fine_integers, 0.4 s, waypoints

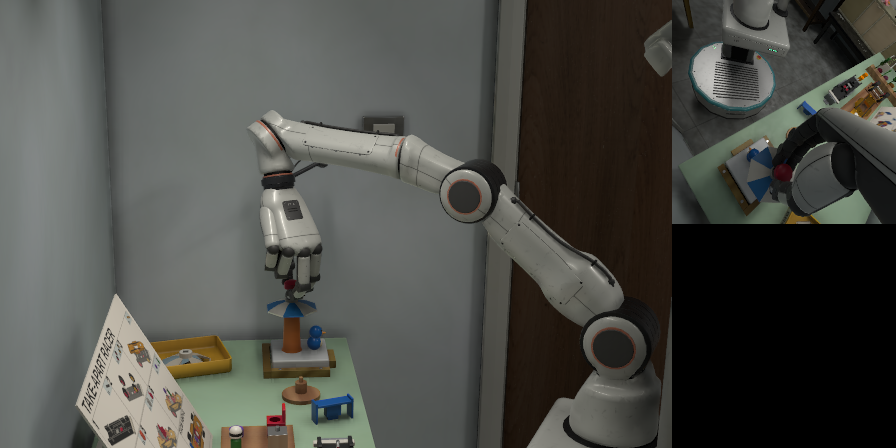R 699 -1 931, 27 -20 -94, -76 56 -33, 18, tips 21 49 176, 34 87 178, 9 90 177, -14 61 79, -31 60 72. Camera -198 1708 1581, 41 -87 -26, -90 -43 1
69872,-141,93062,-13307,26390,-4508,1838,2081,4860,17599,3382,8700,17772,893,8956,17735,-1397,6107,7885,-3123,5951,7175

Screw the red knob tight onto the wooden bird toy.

69883,-6,93293,-13353,26323,-4417,381,2288,6296,17149,3244,7926,17499,850,8308,17470,-1425,6075,7889,-3053,5923,7231
